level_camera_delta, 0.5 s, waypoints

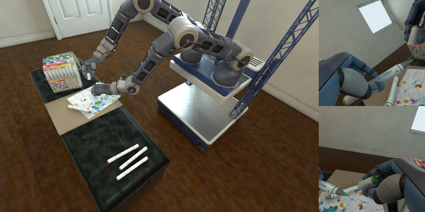R -334 566 692, 7 72 -70, -92 -23 -33, 0, tips 9 33 103, 21 51 106, 4 39 101, -8 36 47. L -279 591 591, -60 78 20, 79 52 33, 3, tips 13 -29 104, 13 -50 105, 6 -38 53, -9 -36 47. Camera 717, 7 74 67, 99 -10 0

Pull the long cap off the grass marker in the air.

R448475443503512490499t508514495i496483493m501500500r500499500 L473541535514491470497t503473487i505526487r500500500
